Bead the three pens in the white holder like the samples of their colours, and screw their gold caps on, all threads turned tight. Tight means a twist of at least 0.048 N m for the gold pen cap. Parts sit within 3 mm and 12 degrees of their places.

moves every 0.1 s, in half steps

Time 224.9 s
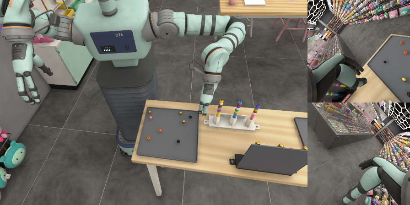C551 R418588340500600500499500400081t513490603i518589604m503590605e357561404 L530658366501600500526500596017t513475604i520445606m505446605e576624451

L410532516500536500500e498520468
L409532519499538503500e495526465
L411534522499538503500e492534464
L411536527501536502500e488546461
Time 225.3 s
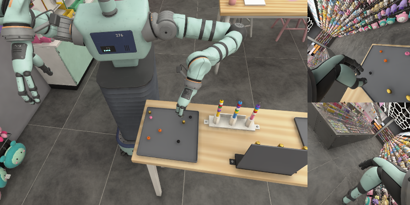C551 R418588340500600500499500400081t513490603i518589604m503590605e357561404 L511666370501600500552500586017t513475604i520445606m505446605e575628443

L409540532501536502500e482558458
L408540535498536501500e476566458
L410540538498534501500
L411542542501530502500
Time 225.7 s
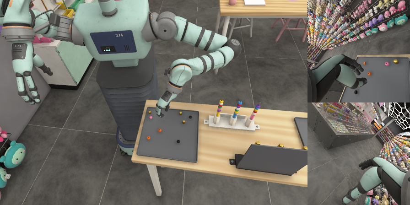C551 R418588340500600500499500400081t513490603i518589604m503590605e357561404 L492676378501600500572500570017t513475604i520445606m505446605e570641435

L418544541501526502500
L426544540500524500500
L447538532500516500500
L466530521500508500500
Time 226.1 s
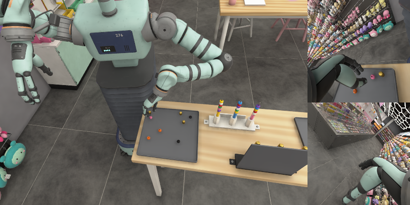C551 R418588340500600500499500400081t513490603i518589604m503590605e357561404 L478685385500600500581500558017t513475604i520445606m505446605e563654429

L484516512501504502500
hold
L499496503500500500500
hold
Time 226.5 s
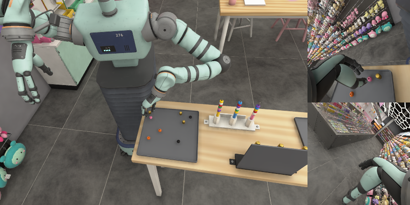C551 R418588340500600500499500400081t513490603i518589604m503590605e357561404 L477687386500600500582500557017t513475604i520445606m505446605e561657430

hold
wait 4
L500498500
Le497508504
L501498502
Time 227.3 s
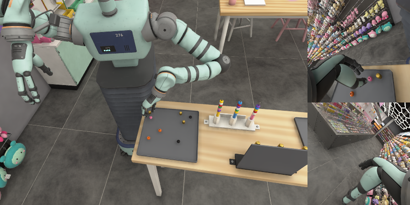C551 R418588340500600500499500400081t513490603i518589604m503590605e357561404 L477687386500600500582500557017t513475604i520445606m505446605e561657430

hold
L499498503
hold
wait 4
L498510501500490500500
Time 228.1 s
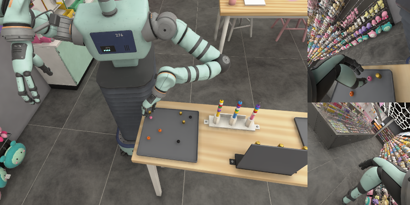C551 R418588340500600500499500400081t513490603i518589604m503590605e357561404 L477687386500600500581500558017t513475604i520445606m505446605e561657430

L498522501500480500500
L499526503500478500500
L499526503500480500500
L499524503499486498500
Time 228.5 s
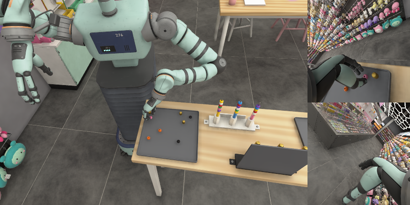C551 R418588340500600500499500400081t513490603i518589604m503590605e357561404 L477694386500600501571500570017t513475604i520445606m505446605e559663434

L499522503t500498500i500504500m500503500
L498516501t500496500i500506500m500505500
L498510501i500506500m500505500
Lt500496500i500506500m500505500
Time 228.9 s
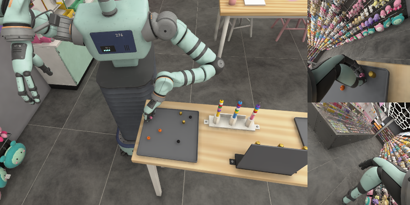C551 R418588340500600500499500400081t513490603i518589604m503590605e357561404 L477697386500600500571500571010t513473604i520450606m506450605e557665436

Lt500501500i500506500m500505500
L499502503500500500500t500499500i500502499m500501500
L500502504
hold
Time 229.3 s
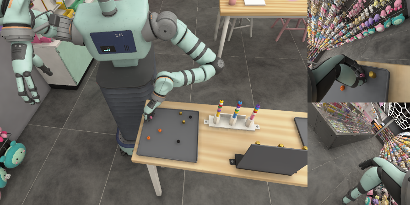C551 R418589340500600500499500400081t513490603i518589604m503590605e357561404 L477697386500600500570500571009t513473605i520451606m506451606e558666437

L502496504
L501488502
L507470497
L519456489500496500500
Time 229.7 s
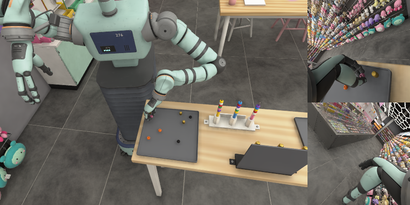C551 R418588340500600500499500400081t513490603i518589604m503590605e357561404 L478693385500600500570500571009t513473605i520452605m506451606e559664435

L541444479500490500500
L560436467500482500500
L573438463500478500500e540434510
L582442463500474500500e536434520
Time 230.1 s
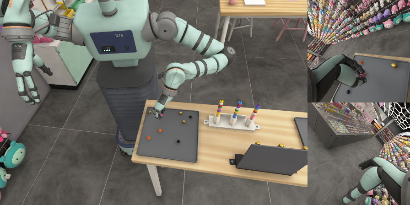C551 R418588340500600500499500400081t513490603i518589604m503590605e357561404 L492680378500600500559500580009t513473605i520452605m506451606e567650435

L585446464500472500500e535432528
L587448468499470498500m500501499e527434529
L588448472499468498500e525438535
L590450475499466498500e518444533
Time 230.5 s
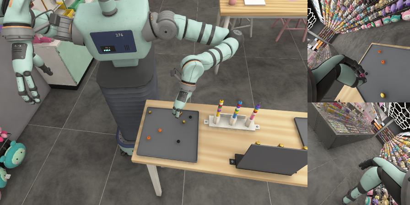C551 R418589340500600500499500400081t513490603i518589604m503590605e357561404 L512669370499600500539500592009t513473605i520452605m506451605e573635442

L591452477499464498500e513452532
L594454480499464498500e512458534
L595456486500464500500e506472531
L595456490500464500500e504482531
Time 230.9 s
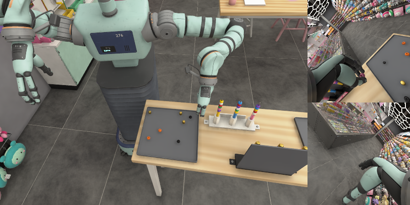C551 R418589340500600500499500400081t513490603i518589604m503590605e357561404 L530661366499600500516500599009t513473605i520452605m506451605e576627450

L599456495499464498500e502486528
L600460501501464497500e502494523
L601464503501466497500
L600466506501468497500
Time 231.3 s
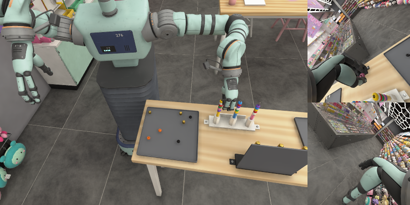C551 R418588340500600500499500400081t513490603i518589604m503590605e357561404 L555651365499600500487500599009t513473605i520452605m506451605e576625456

L602472514501470497500
L603476517499472498500
L601484523499474498500
L595492524501478497500
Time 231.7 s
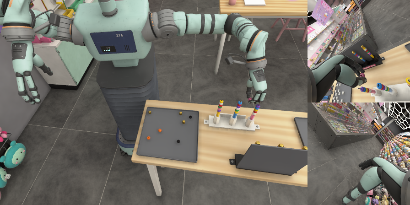C551 R418588340500600500499500400081t513490603i518589604m503590605e357561404 L578647368499600499468500595009t513473605i520452605m506451605e576626460

L575500522501486497500
L551506518
L527506510501496497500
hold
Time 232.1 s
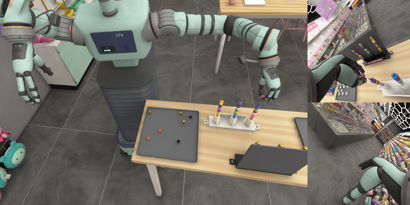C551 R418588340500600500499500400081t513490603i518589604m503590605e357561404 L587648370500600500463500593009t513473605i520452605m506451605e576628462

hold
L497496504
hold
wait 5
L496494502
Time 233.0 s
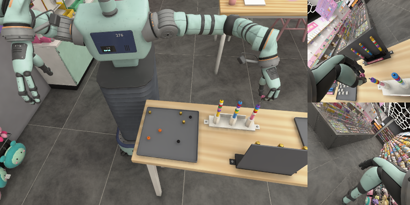C551 R418588340500600500499500400081t513490603i518589604m503590605e357561404 L587648371500600500463500593009t513473605i520452605m506451605e576628462

hold
hold
L497496504
hold
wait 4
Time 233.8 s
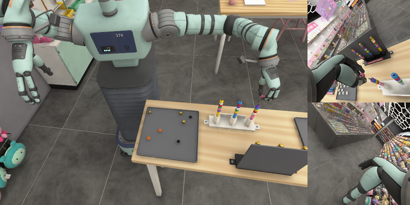C551 R418588340500600500499500400081t513490603i518589604m503590605e357561404 L587648371500600500463500593009t513473605i520452605m506451605e576628462

L498512501
L498528501
L498526501
L498518501
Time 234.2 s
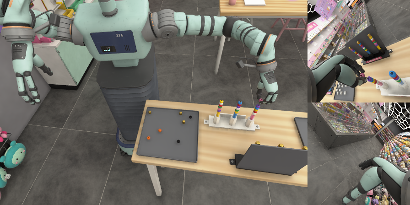C551 R418588340500600500499500400081t513490603i518589604m503590605e357561404 L587653370500600500463500593009t513473605i520452605m506451605e575631463

L499514503
L497512504e497514499
L497512504e496518497
L499512503t500499500m500499500
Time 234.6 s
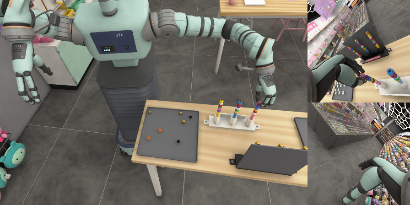C551 R418588340500600500499500400081t513490603i518589604m503590605e357561404 L587656370500600500463500593009t513473605i520452605m506451605e575634463

L499508503m500499500
L496504502t500501500i500499500
Li500498500m500499500
L499496503t500503500i500497500m500498500
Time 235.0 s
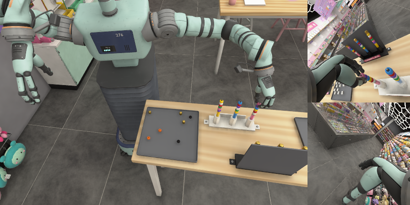C551 R418588340500600500499500400081t513490603i518589604m503590605e357561404 L587658370500600500463500593011t512474605i520450605m506450605e575635463

Lt500503500i500497500m500497500
Li500496500m500497500
Lt500501500m500497500
L496492502
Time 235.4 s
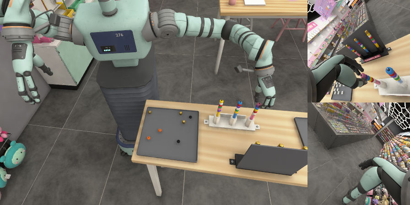C551 R418588340500600500499500400081t513490603i518589604m503590605e357561404 L587658370500600500463500593017t512476605i520446605m506446605e575635463

L487474500500502500500
L471458498
L443454496500504500500
L414460492500508500500
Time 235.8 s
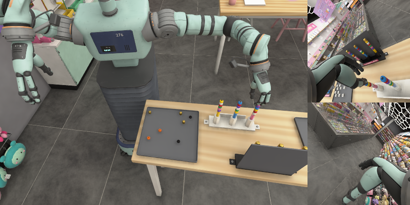C551 R418588340500600500499500400081t513490603i518589604m503590605e356561404 L578650369500600500465500594018t512476605i520446605m506445605e576630462

L397474493500512500500
L393488498500514500500
L393500502501516502500
L392512507501516502500
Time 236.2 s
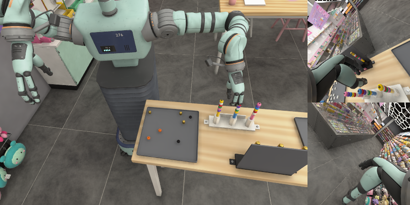C551 R418588340500600500499500400081t513490603i518589604m503590605e357561404 L555649369501600500475500597018t512476605i520446605m506445605e576623459

L397526511498516501500e500492480
L401540516499516503500
L408552517501516502500
L418562519501516502500
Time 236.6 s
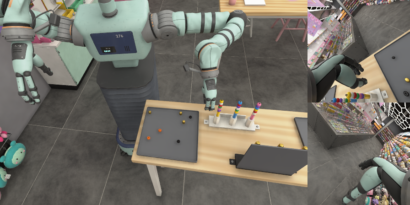C551 R418588340500600500499500400081t513490603i518589604m503590605e357562404 L535660372501600500487500599018t512476605i520446605m506445605e576620455

Re500502496 L424572521499516503500e500514476
L431576522499514503500e496538473
L437578521500514500500e494558474
L443576520500512500500
